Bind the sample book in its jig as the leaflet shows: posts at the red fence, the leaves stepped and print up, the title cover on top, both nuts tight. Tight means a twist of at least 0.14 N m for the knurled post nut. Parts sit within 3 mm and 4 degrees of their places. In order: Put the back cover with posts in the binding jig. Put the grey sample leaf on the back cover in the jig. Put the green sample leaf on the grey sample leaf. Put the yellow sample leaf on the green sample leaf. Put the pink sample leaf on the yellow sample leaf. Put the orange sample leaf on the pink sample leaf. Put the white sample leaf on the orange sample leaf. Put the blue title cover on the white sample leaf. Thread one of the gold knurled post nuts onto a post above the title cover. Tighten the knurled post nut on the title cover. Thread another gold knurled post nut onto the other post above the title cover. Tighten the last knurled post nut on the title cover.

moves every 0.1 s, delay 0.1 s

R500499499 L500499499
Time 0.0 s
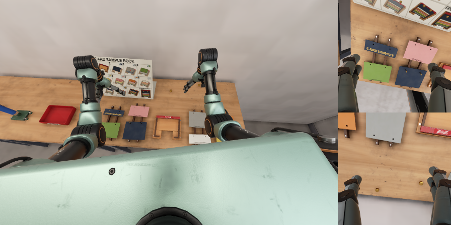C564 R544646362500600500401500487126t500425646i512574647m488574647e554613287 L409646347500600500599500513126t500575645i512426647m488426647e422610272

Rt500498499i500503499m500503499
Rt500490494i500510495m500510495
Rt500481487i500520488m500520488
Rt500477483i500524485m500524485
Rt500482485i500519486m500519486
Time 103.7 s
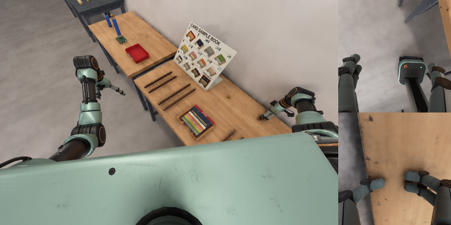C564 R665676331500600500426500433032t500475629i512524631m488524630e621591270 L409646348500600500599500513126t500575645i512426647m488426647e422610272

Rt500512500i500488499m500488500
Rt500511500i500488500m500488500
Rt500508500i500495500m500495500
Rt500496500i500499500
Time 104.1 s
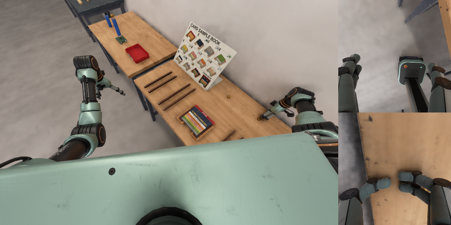C564 R665676331500600500426500433009t500486630i512512631m488513631e621591270 L409646348500600500599500513126t500575645i512426647m488426647e422610272

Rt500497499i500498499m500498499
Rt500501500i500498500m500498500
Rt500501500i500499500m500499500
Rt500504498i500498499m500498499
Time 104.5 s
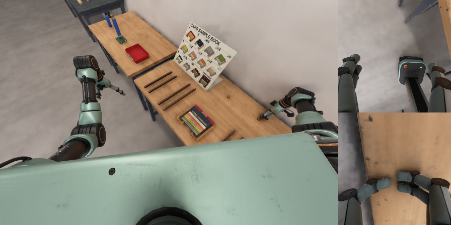C564 R665676331500600500426500433008t500486629i512511630m488511630e621591270 L409646348500600500599500513126t500575645i512426647m488426647e422610272

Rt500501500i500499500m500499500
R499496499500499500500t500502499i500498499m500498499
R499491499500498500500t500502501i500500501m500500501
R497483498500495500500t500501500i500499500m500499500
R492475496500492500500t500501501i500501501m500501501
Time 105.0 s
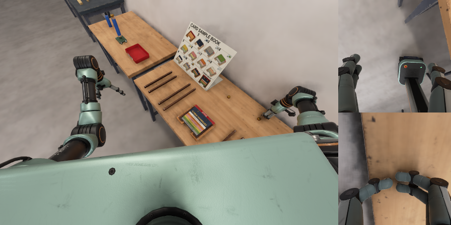C564 R665674331500600500428500431004t500488629i512509630m488510630e622590269 L409646348500600500599500513126t500575645i512426647m488426647e422610272

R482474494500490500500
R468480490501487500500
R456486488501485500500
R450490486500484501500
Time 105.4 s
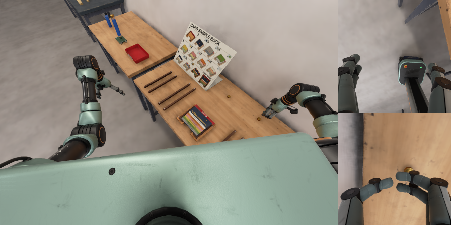C564 R658665329501600501439501421004t500489630i512510631m488510631e630583257 L409646348500600500599500513126t500575645i512426647m488426647e422610272

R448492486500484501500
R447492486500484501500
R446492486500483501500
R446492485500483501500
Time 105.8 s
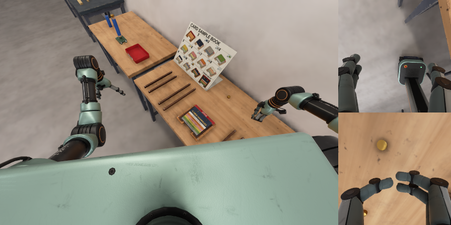C564 R632662322501600501463501407004t500489630i512510631m488510631e637567252 L409646348500600500599500513126t500575645i512426647m488426647e422610273

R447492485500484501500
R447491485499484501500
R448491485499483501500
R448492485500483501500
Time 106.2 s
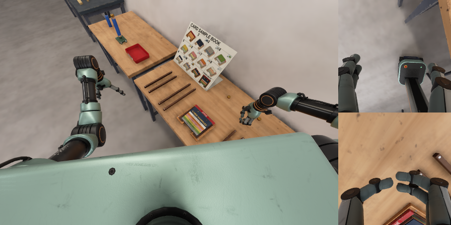C564 R612659316501600500484500401004t500489630i512510631m488510631e639557255 L409646348500600500599500513126t500575645i512426647m488426647e422610272

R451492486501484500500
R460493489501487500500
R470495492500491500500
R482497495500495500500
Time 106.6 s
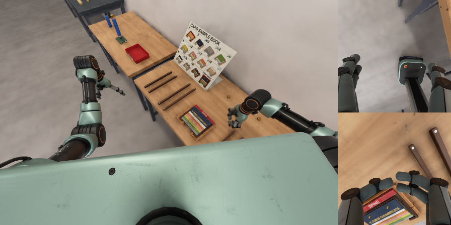C564 R590656311500600501509501400004t500489630i512510631m488510631e633580245 L409646348500600500599500513126t500575645i512426647m488426647e422610273

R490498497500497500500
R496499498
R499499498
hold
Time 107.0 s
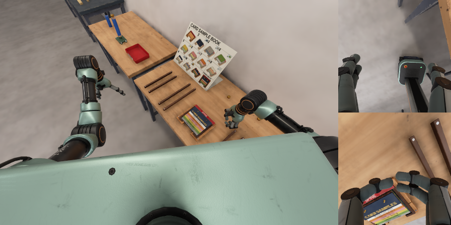C564 R586656310500600501513500401004t500489630i512510631m488510631e628589242 L409646348500600500599500513126t500575645i512426647m488426647e422610273

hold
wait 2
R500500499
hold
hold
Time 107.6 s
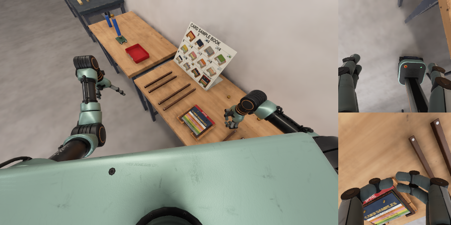C564 R586656310500600500513500401004t500489630i512510631m488510631e628589242 L409646348500600500599500513126t500575645i512426647m488426647e422610273

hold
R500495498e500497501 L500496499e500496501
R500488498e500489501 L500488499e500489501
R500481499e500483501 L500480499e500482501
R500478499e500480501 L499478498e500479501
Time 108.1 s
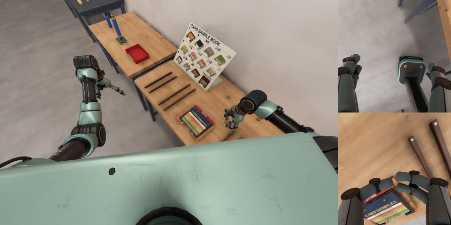C564 R586656310500600500513500401004t500489630i512510631m488510631e628588242 L409645348500600500599500513126t500575645i512426647m488426647e422610273

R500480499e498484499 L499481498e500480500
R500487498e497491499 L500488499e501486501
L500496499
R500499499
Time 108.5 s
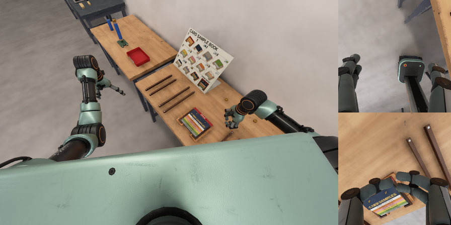C564 R586656310500600500513500401004t500489630i512510631m488510631e628588242 L409645348500600500599500513126t500575645i512426647m488426647e422609273

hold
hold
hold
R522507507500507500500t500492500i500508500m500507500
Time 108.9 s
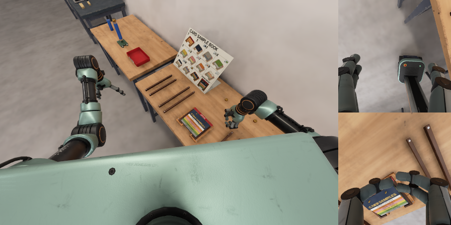C564 R586656310500600500513500401004t500489630i512510631m488510631e628588242 L409646348500600500599500513126t500575645i512426647m488426647e422610272

R544515516500516500500t500486501i500514500m500514500
R555516519500520500500t500487501
R554514516500519500500
R555511512500518500500t500497500
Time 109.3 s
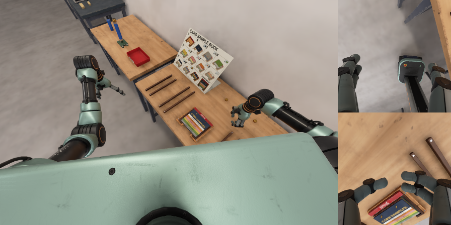C564 R602661316500600500494500400026t500477630i512521631m488521631e633580246 L409646348500600500599500513126t500575645i512426647m488426647e422610273

R555508509501518500500
R557506505501519499500t500500499
R558504503501519499500
R556502501500519500500
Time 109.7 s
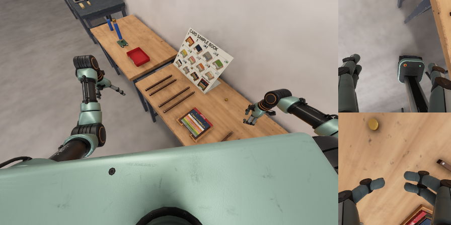C564 R627666321500600500465500406032t500474630i512524631m488524631e635574249 L409646348500600500599500513126t500575645i512426647m488426647e422610272

R556501500500518500500
R541501499500513499500
R527500499500509499500
R512499499
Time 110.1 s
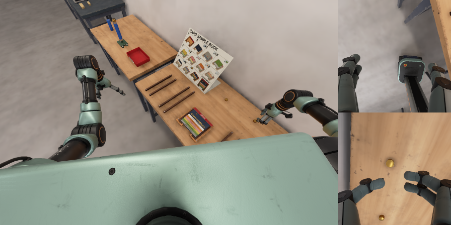C564 R650667322499600500443499418032t500475629i512524631m488524631e634575251 L409646348500600500599500513126t500575645i512426647m488426647e422610272

hold
hold
hold
hold
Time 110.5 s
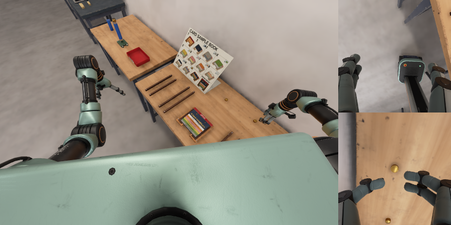C564 R653667322499600500440500420032t500475629i512524631m488524631e633577252 L409646348500600500599500513126t500575645i512426647m488426647e422610272

hold
hold
R499497499
hold
hold
